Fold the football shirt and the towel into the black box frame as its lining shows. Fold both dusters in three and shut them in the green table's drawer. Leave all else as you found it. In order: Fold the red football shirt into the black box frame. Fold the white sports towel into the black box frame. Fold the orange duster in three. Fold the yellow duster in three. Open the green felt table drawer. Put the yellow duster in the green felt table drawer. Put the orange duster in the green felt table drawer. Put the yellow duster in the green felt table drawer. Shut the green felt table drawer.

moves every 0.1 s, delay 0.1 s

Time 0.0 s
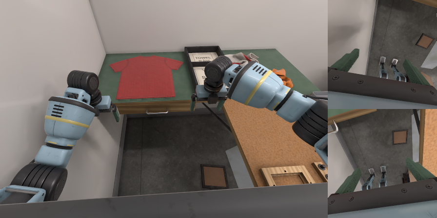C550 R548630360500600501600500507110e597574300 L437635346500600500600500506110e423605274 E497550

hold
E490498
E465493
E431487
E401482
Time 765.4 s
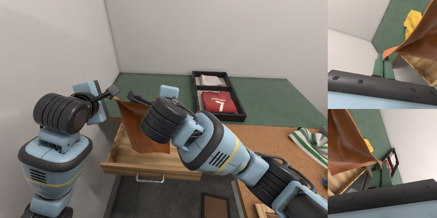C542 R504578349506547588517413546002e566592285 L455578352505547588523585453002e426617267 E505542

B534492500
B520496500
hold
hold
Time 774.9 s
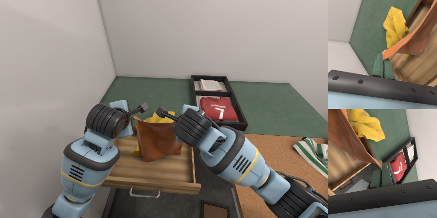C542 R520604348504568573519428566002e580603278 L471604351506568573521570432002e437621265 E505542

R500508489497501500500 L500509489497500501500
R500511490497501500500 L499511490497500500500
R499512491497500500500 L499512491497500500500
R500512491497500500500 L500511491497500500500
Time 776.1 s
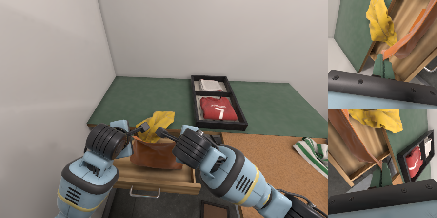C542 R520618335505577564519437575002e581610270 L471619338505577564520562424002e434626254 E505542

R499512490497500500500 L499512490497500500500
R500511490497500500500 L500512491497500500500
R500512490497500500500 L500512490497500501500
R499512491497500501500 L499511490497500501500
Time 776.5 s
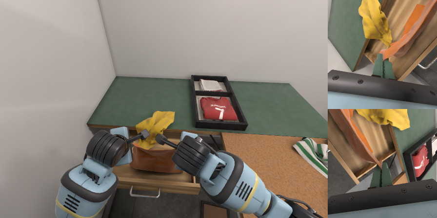C542 R520624330505580560519440578002e582612267 L470624334505580560520558421002e433627249 E505542

R499512491497500501500 L499511490497500500500
R500510491 L500511491497500500500
R500506494499500500500 L500507495
hold
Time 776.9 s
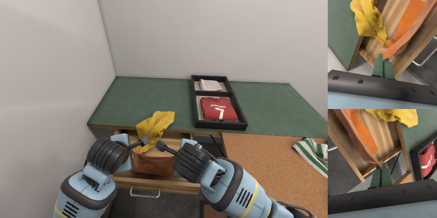C542 R520628326504582558520443580002e583614265 L470628330504582557520555419002e433628246 E505542

hold
hold
hold
hold
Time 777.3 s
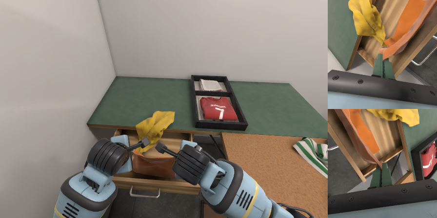C542 R520629326504582557520443580002e582614265 L470629330504582557520555419002e433628246 E505542

hold
hold
R500504505498500500500 L500503505498500500500
R501507510497500500500 L501507509497500500500
R501508512496500501500 L501509512496500500500
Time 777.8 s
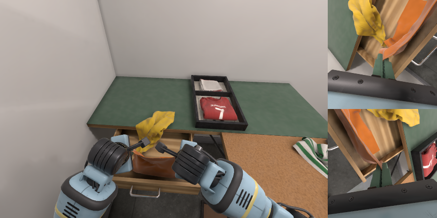C542 R520630328504583556520445581002e582613266 L470630331504583556520554418002e433628248 E505542

R501508511496500501500 L500508511496500500500
R501508510497500500500 L500507511497500500500
R500508510497500500500 L501508511497500500500
R500508511496500500500 L501508511496500500500
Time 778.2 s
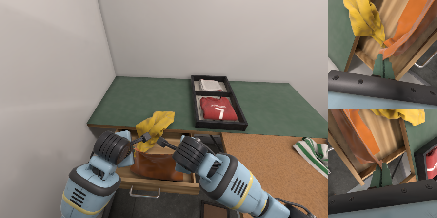C542 R520633332504586551520449584002e581612267 L470633336504586551520550416002e435626252 E505542

R500508511496499501500 L500508511496500500500
R501508511496499501500 L500508511497500500500
R501508510496500500500 L501508510497500500500
R501508510497500500500 L501508510496500501500
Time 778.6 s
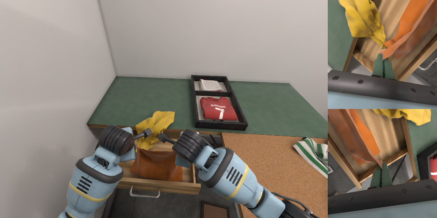C542 R520637337503589546520454587002e579611269 L471637341504588547520545413002e436625256 E505542

R500509510497500500500 L500508510496500501500
R500509509497500500500 L500508509497500500500
R500509509496500501500 L501509509497500500500
R501509509496500501500 L501509509496500500500
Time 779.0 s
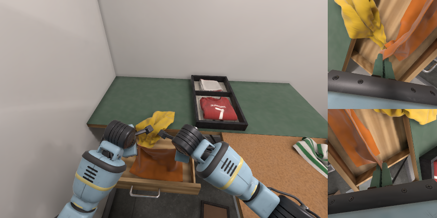C542 R520641341503591542520459589002e577610271 L471641345503591542520540411002e437623261 E505542

R501508509497500500500 L501508509496500500500
R500508509497500500500 L500508509497500500500
R500509509497500501500 L500508509497500500500e507497507
R501509509497500501500 L500509509497500500500
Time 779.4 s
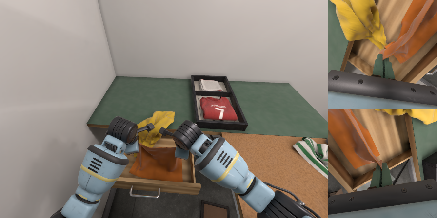C542 R521644346503593537520464591002e574608273 L471644349503593537519536409002e439622264 E505542

R501509509496500500500 L501509509497500501500
R501508509496500500500 L500508509497500501500
R500508509497500500500 L500509509496500500500
R501509509497500500500 L500508509496500500500
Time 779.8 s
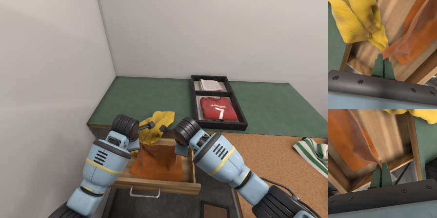C542 R521648349502595532520469593002e572606276 L471648353502595532519531407002e441619269 E505542

R501508509497500500500 L501508509497500500500
R500508509496500501500 L501508509497500500500
R500508508497500501500 L501508508497500500500
R500505505498500500500 L500504505498500500500
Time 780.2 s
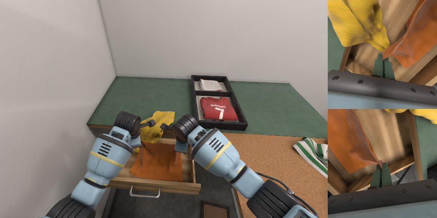C542 R521652353502596527521474594002e568604279 L471652357502596527519526405002e443617273 E505542

L500502501
hold
L500500500
hold
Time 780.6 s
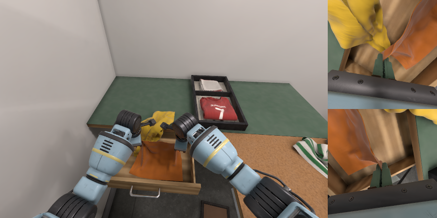C542 R521653354502597526521475594002e568604279 L472653358502597526519525405002e443616273 E505542

hold
hold
hold
hold
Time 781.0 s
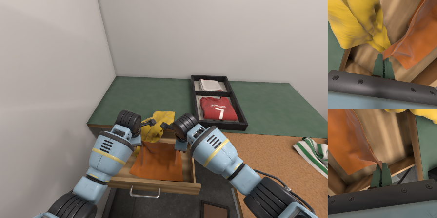C542 R521653354502597526521475594002e568604279 L472653358502597526519525405002e443616273 E505542

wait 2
R500496504502500500500 L500496504501500500500
R500492507503500500500 L500493507503500500500
R501491509504500500500 L501491508504500500500
R501491509504500500500 L501491508504500499500
R501491508504500499500 L500491509504500499500
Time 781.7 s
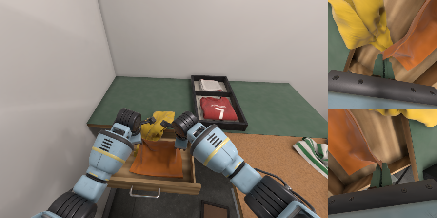C542 R521650357502595530521470593002e568603280 L472650361502595530519529406002e443616275 E505542

R500491508504500499500 L500491508504500500500
R500492508504500500500 L500491508505500500500
R500491509504500500500 L501491509505500500500
R501491508504500500500 L501492508504500500500
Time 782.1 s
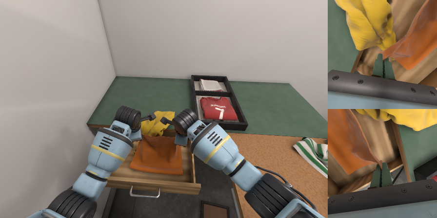C542 R521646361503593536520464591002e568601281 L472646364503593537519536409002e442615275 E505542

R500492508504500500500 L501492508503500500500
R501499507503500500500 L500499507503500500500
R501507507502500499500 L500507507
R500511507 L500512506
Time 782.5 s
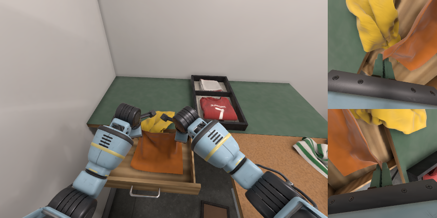C542 R522644364503591541520460589002e568601281 L472644368502591541519540410002e442614276 E505542

R500510507501500500500 L501510507501500499500
R501510506 L501510506
R501511505501500500500 L501510506501500500500
R500510506502500500500 L501510506
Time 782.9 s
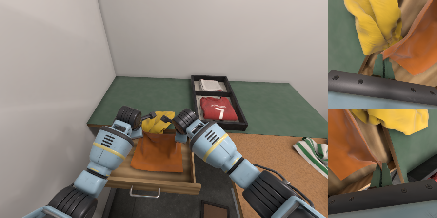C542 R522649367503591542520459589002e566600282 L472649370503591542520541411002e443614277 E505542

R500510506 L500511506501500500500
R500511506 L500511507
R501510506501500500500 L500509506501500500500
R501506504 L501505504
